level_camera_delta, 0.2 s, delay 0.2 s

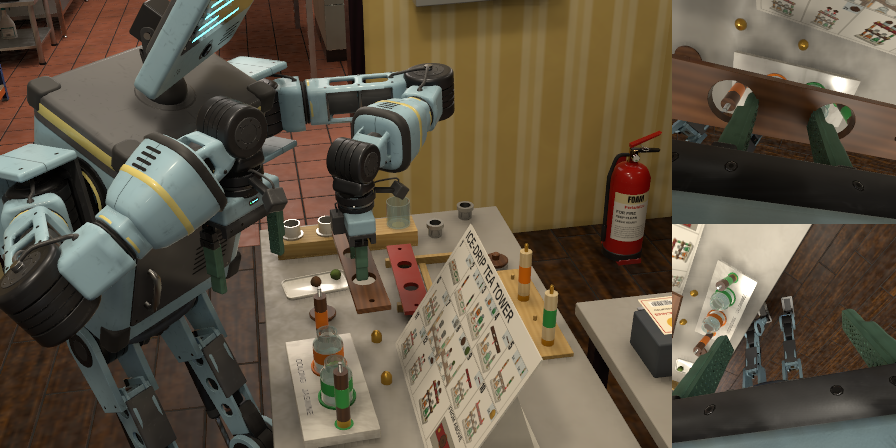R -157 621 1027, 0 100 0, -61 0 -80, 110. L -3 808 1313, 0 100 1, 16 1 -99, 48. Base. Camera 1055, -3 48 88, 100 6 0

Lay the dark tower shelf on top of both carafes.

R500500500500500500500 L472545457499499500492
